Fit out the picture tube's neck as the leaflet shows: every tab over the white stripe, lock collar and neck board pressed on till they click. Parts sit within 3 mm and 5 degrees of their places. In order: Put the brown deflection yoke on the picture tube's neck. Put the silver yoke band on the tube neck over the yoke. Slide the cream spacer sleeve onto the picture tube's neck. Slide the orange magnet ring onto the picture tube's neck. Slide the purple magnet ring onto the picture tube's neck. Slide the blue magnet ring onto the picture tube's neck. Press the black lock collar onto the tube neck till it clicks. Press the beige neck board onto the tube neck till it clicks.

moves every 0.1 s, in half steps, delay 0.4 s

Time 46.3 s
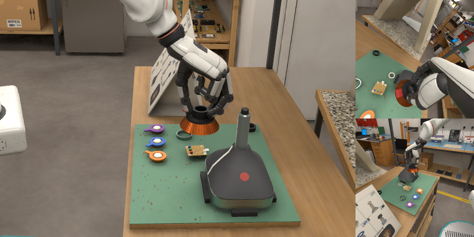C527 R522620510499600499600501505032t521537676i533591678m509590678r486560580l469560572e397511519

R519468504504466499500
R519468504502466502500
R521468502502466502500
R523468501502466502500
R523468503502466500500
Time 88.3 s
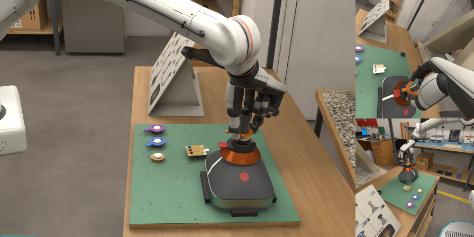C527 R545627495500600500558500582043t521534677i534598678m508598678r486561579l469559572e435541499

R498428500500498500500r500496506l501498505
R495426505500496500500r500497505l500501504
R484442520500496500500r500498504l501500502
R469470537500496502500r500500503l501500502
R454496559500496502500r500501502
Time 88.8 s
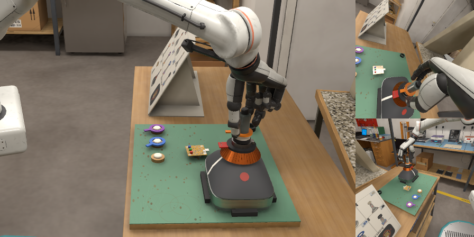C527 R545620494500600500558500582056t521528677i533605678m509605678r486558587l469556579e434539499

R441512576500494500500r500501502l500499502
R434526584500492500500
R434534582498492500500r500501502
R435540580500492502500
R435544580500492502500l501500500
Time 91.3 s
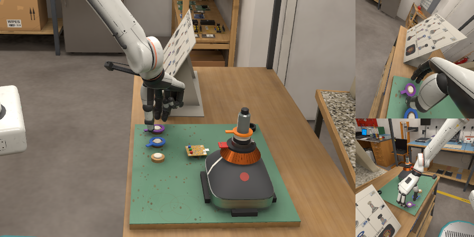C527 R490661567500600500536500593056t521528677i533605678m509605678r486557594l470555584e416519528

R502516500
R500512498
R498508498
hold
hold
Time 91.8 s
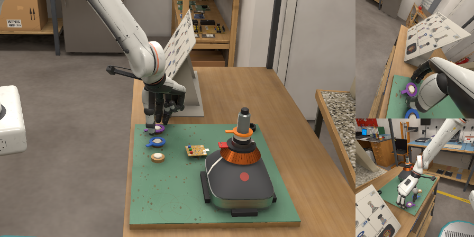C527 R491666567499600500535500594056t521528677i533605678m509605678r486557594l470555584e419522528

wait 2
Rt500505500i500494500m500496500
hold
Rt500505500i500494500m500496500
Rt500504500i500494500m500496500
Rt500504500i500494500m500496500
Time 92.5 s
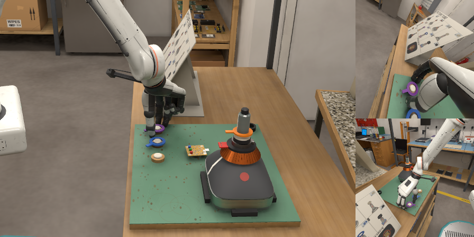C527 R491667567500600500535500594054t521529677i533604678m509604678r486557594l470555584e420522528

Rt500504500i500494500m500496500
Rt500499500i500500499m500496501
Ri500500499m500496500
Rt500502499i500497499m499500500
Rt501516497i499491499m500496498r499500498l500500499
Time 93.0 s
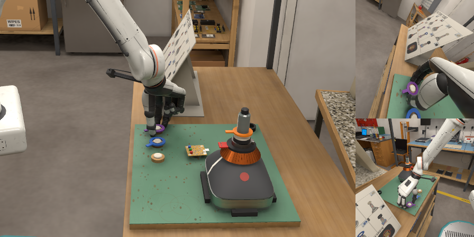C527 R491666567500600500535500594042t521534677i534596679m509598678r486557594l470555584e420522528

Rt502528493i498486497m500491496r500500496l500500496
Rt503536489i498482495m500485494r500500496l501500496
Rt503534490i498481495r500500496l501501496
Ri497481494r500500496l501501496
Rr500500496
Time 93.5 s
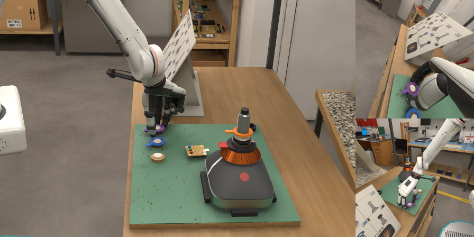C527 R491666567500600500535500594039t521535676i534595678m509596678r486557592l470556583e420522528

Rt505533490r500501496l500501497
R500486498r500501496l500501497
R500466498
R508448488500502500500r499501496l500501497
R520434471500504500500
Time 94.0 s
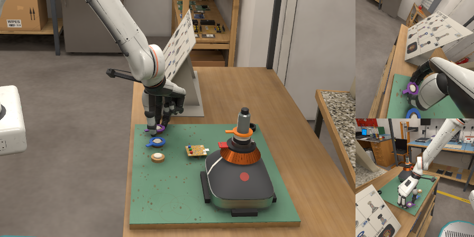C527 R491666567500600500535500594037t520536676i534594678m509595677r486557586l470557577e420522528

R533426454500508500500
R541426442500510500500r500502498l500501499
R548432436500510502500
R549434434500510502500
R551436432498510500500r499502499
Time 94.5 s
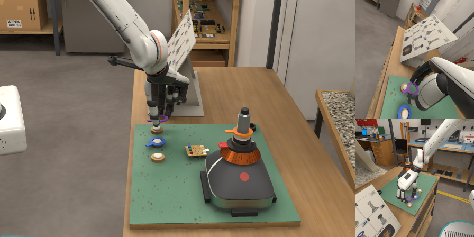C527 R496650560501600500539500592037t521536676i534594678m509595677r486558581l469558573e412517525

R551440432498510500500
R553442431498510500500
R552444429498512500500
R554444427500512500500
R554448427500512500500
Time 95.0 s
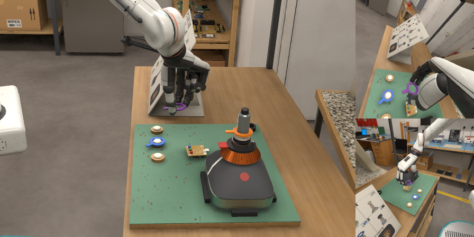C527 R509634543500600500547500588037t521536676i534594678m509595677r485561579l469559572e410516519

R555450425498510500500
R554454427498510500500
R557454424500512498500
R555458425500510498500
R557464422498510498500
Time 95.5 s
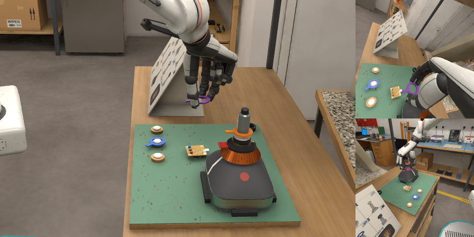C527 R526618521500600500556500583037t521536676i534594678m509595677r485561579l469559572e415520513

R555474425498508498500
R546488439500506498500
R533502454500504498500
R519508473
R506504490
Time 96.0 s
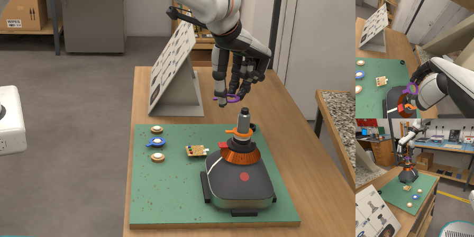C527 R541609500500600500564500577037t521536676i534594678m509595677r485561579l469559572e426530504

hold
hold
hold
hold
hold
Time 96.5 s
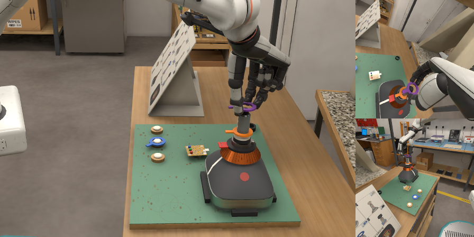C527 R545610495500600500564500576037t521536676i534594678m509595677r485561579l469559572e431535501

R497496503
hold
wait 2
R498510500500504502500
R498522500503506503500
R498524500503504503500t505533490i497480494m499487496
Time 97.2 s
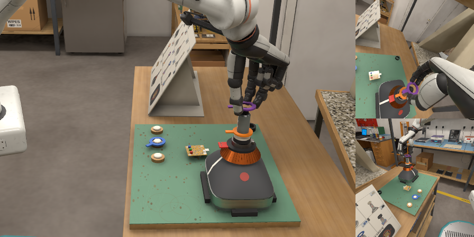C527 R545610495500600500564500576037t521536676i534594678m509595677r485561579l469559572e431535501

R496520499
R496522501
R496528501
R498536500
R498538500
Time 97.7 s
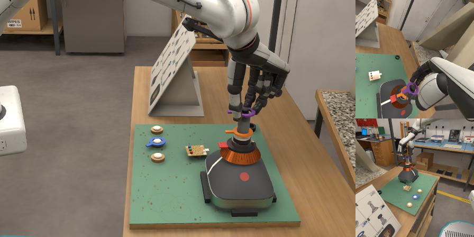C527 R545616495498600501567500574037t522536676i534594678m508595677r485561579l469559572e432536501

R496530501
R496514501
R496508501
R498506500
R498504500
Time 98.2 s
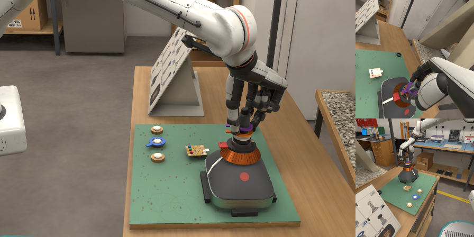C527 R545625495498600501567500575037t522536676i534594678m508594677r485561579l469559572e433538500

hold
hold
Rt503525494i497485496m500491497
R498498502t501509498i499495499m500497499
Rt500499500i500501500m500501500
R496498501t500499500i500501500
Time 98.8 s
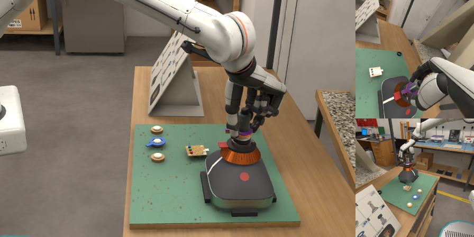C527 R545626495498600501567500574037t522536676i534594678m508594677r485561579l469559572e433538500

Rt500499500i500502500m500502500
Rt500499500i500502500m500502500
Rt500495500i500507500m500506500r500499502l500499502
R498494500t500493500i500509500m500508500l500500504
R498472500t500495500i499507500r500497508l501497507
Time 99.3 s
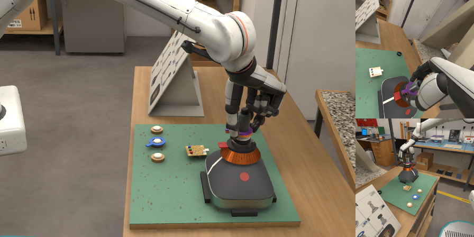C527 R545626495498600501567500575042t522533677i534596678m508596678r485561579l469559572e433538500

R498448500t500499500m501503500r500498505l502496506
R497430503500496500500i500500499r501496506l501498506
R495428505500490500500r501498505l501499505
R481448518500488500500l501500503
R463474535500488500500r500500503l501500502
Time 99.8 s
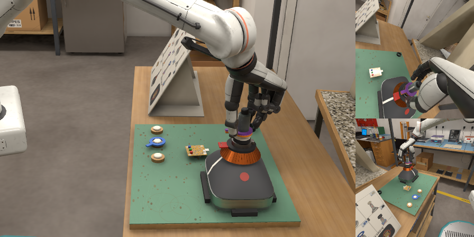C527 R545621495498600501567500574057t522527677i534605678m508605678r486558586l469556579e432537500

R443500556500486500500r499501502l500500501
R431518566500482502500r499501502l500500501
R427534571500480502500r500501502
R429544569500480500500
R429550567500478500500
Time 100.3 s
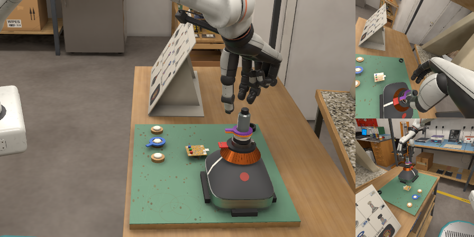C527 R538611502499600501558500581055t522528677i534605678m509605678r486556592l470556584e426530504

R430552564500478502500
R434556564502478502500
R436560561502478500500
R437562559500478500500
R437566559500478502500
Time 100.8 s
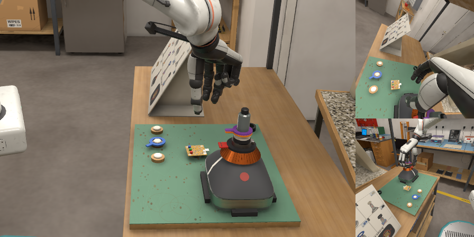C527 R517625522499600500539501592055t522528677i534605678m509605678r486557593l470555585e417521511

R441568556502480502500
R444570553502480500500
R447574548500482500500
R454572541500484500500
R466564530502488500500
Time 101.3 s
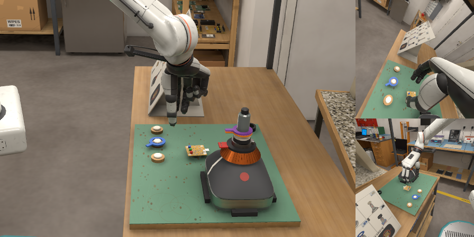C527 R502642537500600500521500598055t522528677i534605678m509605678r486557593l470555585e416520516

R481546516
R491524506502498500500
hold
hold
hold
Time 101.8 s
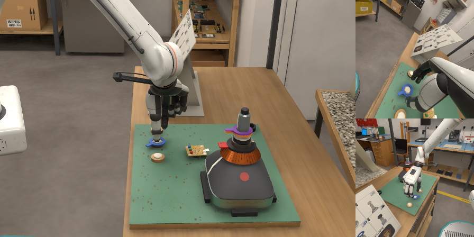C527 R492660547500600499509501600055t522528677i534605678m509605678r486557593l470555585e421523519

hold
R500498498
hold
R500500498
hold
hold
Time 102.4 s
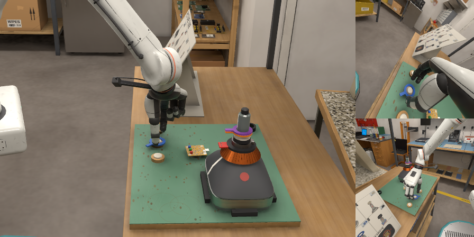C527 R492661547500600500508500600055t522528677i534605678m509605678r486557593l470555585e422524519

hold
R496508499
R496516499
R496520499
R498518500
R498514500
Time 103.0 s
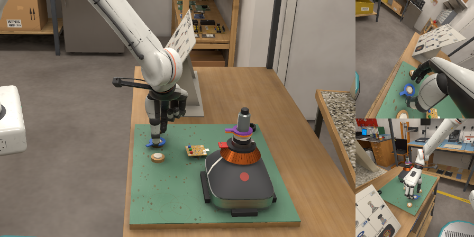C527 R492661547500600500508500600055t522528677i534605678m509605678r486557593l470555585e422524519

R500506500
R498502498
hold
hold
hold
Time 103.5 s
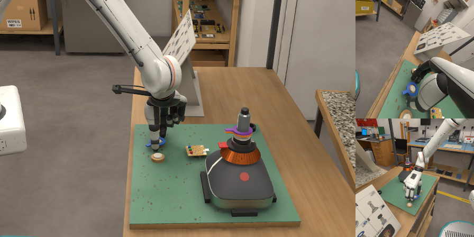C527 R492666547500600500508500600055t522528677i534605678m509605678r486557593l470555585e425526519

Rt500505500i500496500m500495500
hold
hold
Rt500504500i500496500m500496500
Rt500504500m500496500
Ri500497500m500496500
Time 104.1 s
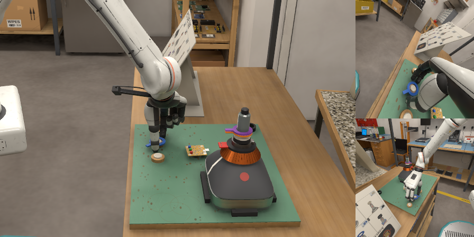C527 R492667547500600500508500600051t522530677i534603678m509602678r486557593l470555585e425526519

Rt499500500i500497501m500501500
R498498500i500497501m500501500
Ri500496500
Rt501507499i499497499m500497499
Rt502520495i498492497m499491497r499501497l501501497
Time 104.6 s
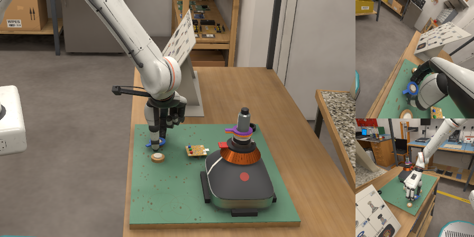C527 R492667547500600500508500600043t522534677i534598678m509597678r486557593l470555585e425526519

Rt503532491i498487496m499486495r500500496l501501496
Rt503534490i498484496m499485495r500500496
Ri498483496r500500496l501501496
Rm500484495r500500496
Rt502528492i498484496m500486496r500501496l501501497
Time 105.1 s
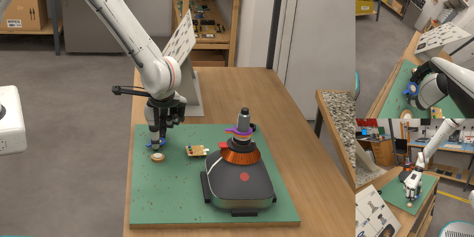C527 R492667547500600500508500600039t522536676i534596678m509597677r486557592l470556583e425526519

R500486500t502521495i498488497m500489497r500501496l500501497
R500466500r500501496l500500497
R503440495500504500500t502522494r499501496l500501497
R511420485500510500500r499501496l500501497
R523408474500516500500t502526493i498487497m500488496
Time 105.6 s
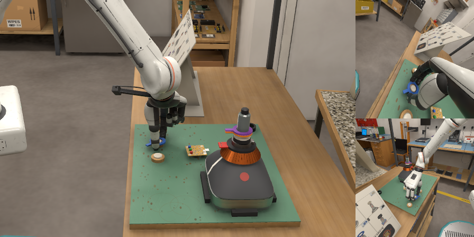C527 R492666547500600500508500600038t522537676i534595678m508597678r486558585l470558577e424526519

R535410466500520500500t502529492i498485496m500487495r500502498l500501498
R544416458500522502500t502532490i498484495m500485494
R551420450498524502500r500502499
R552428448498522500500i497484495
R557430443500524500500
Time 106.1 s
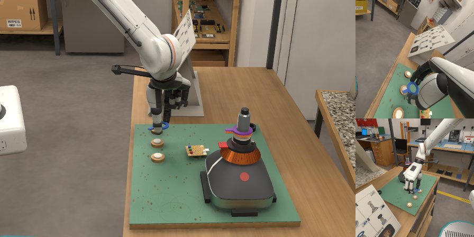C527 R497645542501600500519500598038t522537676i534595678m508596678r486559580l469559573e413518518

R559438440500524500500
R562442437498524500500
R563446439498524500500t503529491i498486496m500487495
R564450437500524498500t503532490i498484496m500485495
R566456435500524498500
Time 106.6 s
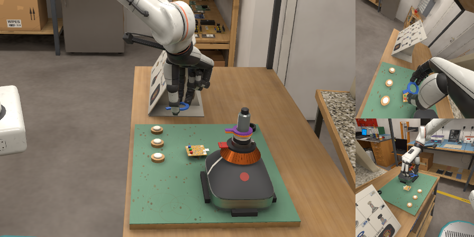C527 R510626529500600501539500592037t521537676i534595678m508596677r486561579l469560572e412518514

R567460432498522498500
R569466432498520498500i497484495
R569476432497520497500
R559492442499516496500
R542506460500510498500
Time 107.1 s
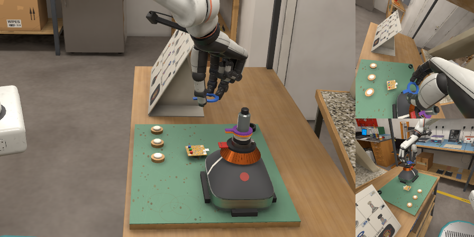C527 R529612511499600501559500581037t521537676i534595678m508596678r486561579l469560572e419523508

R522512479
R507506492497502497500
hold
Rt502528492i498485496m500486495
R498500500t502522494i498489497m500489496r499501499
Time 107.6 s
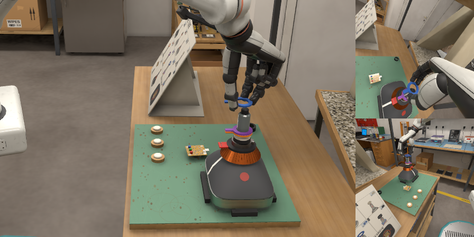C527 R545610495498600501570500572037t521537676i534595678m508596678r486561579l469560572e429533502

R498506500
R496516501500496500500
R496522501
R498520500
R496518501
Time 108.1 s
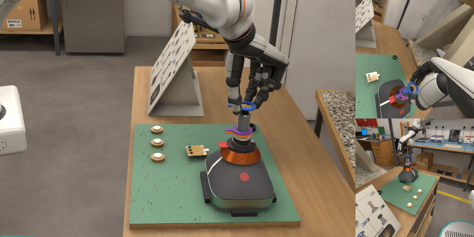C527 R545610495500600500570500571038t521537676i534595678m508596678r486561579l469560572e429533502

R496522501
R496530501
R498536500
R498532500
R498520500
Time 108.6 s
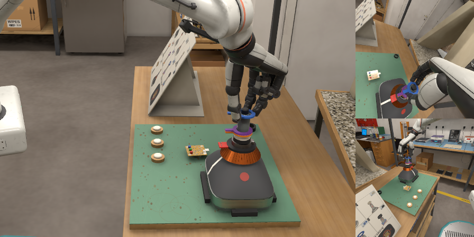C527 R544616495500600500569500572038t521537676i534595678m508596678r485561579l469560572e430534502

R496508501
R496506501
R498504500
hold
Rt501524494i498488497
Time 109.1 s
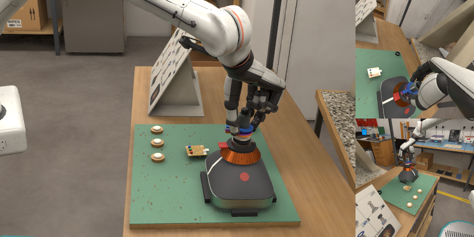C527 R545625495500600500569500572038t521537676i534595678m508596678r485561579l469560572e431535501

Rt501527492i498486496m500487495
Rt502530491i498484496m500486495
Rt501515496i499492498m500493497
Rt501500500i500501500m500500501
Rt500499500m500501500
Rt500499500i500502500m500502500
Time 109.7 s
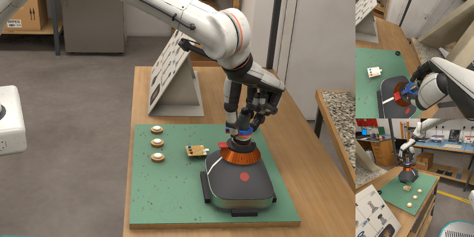C527 R545625495500600500569500572037t521537676i534595678m508596677r485561579l469560572e431536501

Rt500499500i500502500m500502500
Rt500498500i500503500m500503500
Rt500494500i499507500m500507500r500498505l501498504
Rm500505500l500498504
R496482501t500496500i500504500r500497510l501497508
R496460501t500499500l500499505
